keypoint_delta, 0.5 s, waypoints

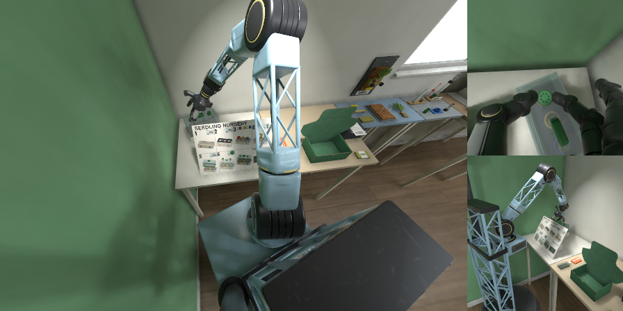R -258 671 758, -57 82 -2, -4 0 100, 22, tips 0 -24 175, 30 95 176, 0 21 177, -30 95 176. Base. Camera 843, 0 82 57, 100 0 0

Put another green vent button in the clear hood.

R500505500499499515500499486t500513495i500501500m500481492r500501500 B500500500
